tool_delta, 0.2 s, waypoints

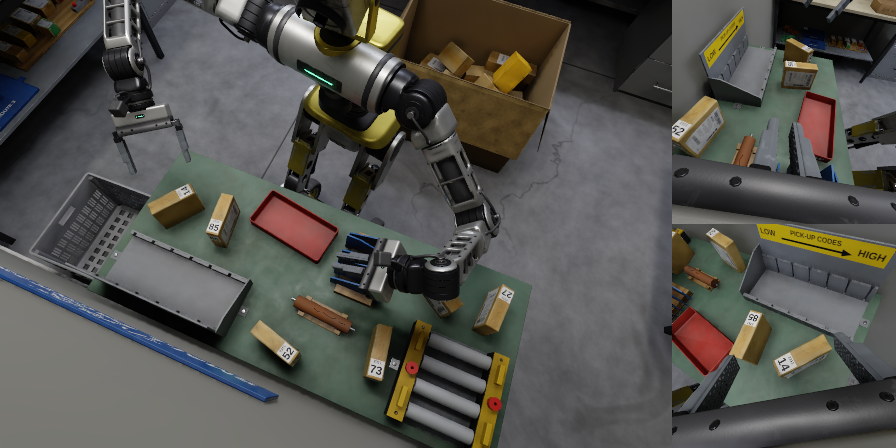R -372 765 470, 19 73 -66, -96 0 -28, 110. L 39 752 235, -80 51 30, 39 6 92, 14. Base. Camera 987, 3 92 39, 100 -4 0

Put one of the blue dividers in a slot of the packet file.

R500500500 L462538503498488498500 B500500500
